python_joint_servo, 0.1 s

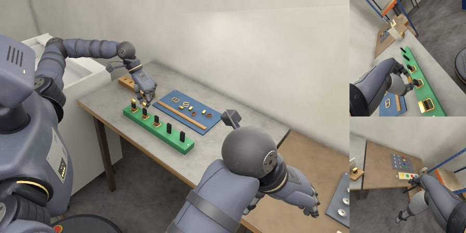R joints 118 54 -82 86 -95 90 -149, 579 -321 333, 0 0 -100, 100 0 0, 96, tips 15 -12 123, 21 106 124, 4 106 125, -13 107 122, -28 104 102. L joints 107 92 -98 122 109 -63 -25, 405 325 108, 0 0 -100, -60 80 0, 8, tips 16 -31 124, 16 -63 125, 7 -45 63, -10 -43 56, -22 -42 51. Torso joints 562. Base. Camera 313 -547 802, 19 73 -66, 97 -22 3
right.servo_j([2.061, 0.942, -1.436, 1.497, -1.663, 1.572, -2.593])
right.gripper.move(0.096)
right.move_thumb(0.015, -0.012, 0.123)
right.move_index(0.021, 0.106, 0.124)
right.move_middle(0.004, 0.106, 0.125)
right.move_ring(-0.013, 0.107, 0.122)
right.move_little(-0.028, 0.104, 0.102)
left.servo_j([1.861, 1.602, -1.716, 2.127, 1.902, -1.108, -0.441])
left.gripper.move(0.008)
left.move_thumb(0.016, -0.031, 0.124)
left.move_index(0.016, -0.063, 0.125)
left.move_middle(0.007, -0.045, 0.063)
left.move_ring(-0.010, -0.043, 0.056)
left.move_little(-0.022, -0.042, 0.051)
torso.move(0.562)
base.move(0.000, 0.000, 0.000)

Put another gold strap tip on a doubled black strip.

left.servo_j([1.836, 1.616, -1.732, 2.142, 1.873, -1.063, -0.424])
left.gripper.move(0.000)
left.move_thumb(0.017, -0.048, 0.119)
left.move_index(0.018, -0.048, 0.120)
left.move_ring(-0.011, -0.042, 0.056)
